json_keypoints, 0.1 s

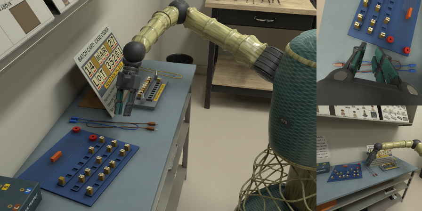R 715 -357 104, 41 31 -86, 60 -80 0, 26. Base. Camera 1294 830 939, -45 -72 -52, -85 53 1
{"arm": {"points": [666.0, -395.1, 207.0, 701.4, -338.9, 104.3, 729.3, -375.8, 104.2]}, "base": [0.0, 0.0, 0.000]}

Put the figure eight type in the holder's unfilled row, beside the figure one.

{"arm": {"points": [706.0, -361.2, 205.3, 743.9, -305.5, 103.3, 770.9, -343.0, 103.4]}, "base": [0.0, 0.2, 0.000]}
